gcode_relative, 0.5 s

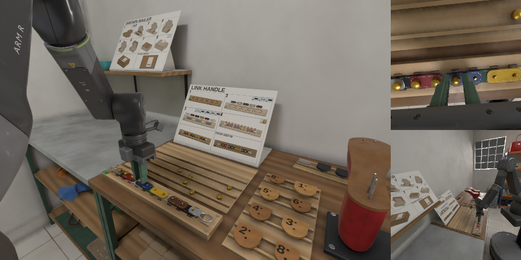R 509 46 41, 0 0 -100, -45 -89 0, 22. Base. Camera 42 -203 381, 93 15 -35, 15 -99 -1

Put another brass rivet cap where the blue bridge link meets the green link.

G91 G1 X48.5 Y-50.6 Z17.8 A0.1 B-0.4 C0.0 S24.7
